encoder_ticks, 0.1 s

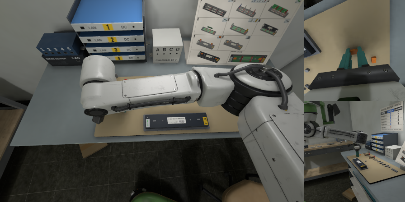R joints -3 73 -98 112 72 -89 104, 626 393 24, 0 0 -100, -21 98 0, 21. Torso joints 434. Base. Head 18 65. Camera 500 214 473, 40 13 -91, 31 -95 0
2017,2881,936,3326,2863,1031,3234,21,434,0,0,2048,2255,2787

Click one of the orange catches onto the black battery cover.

2020,2891,951,3338,2879,1019,3233,10,434,0,0,2048,2254,2787
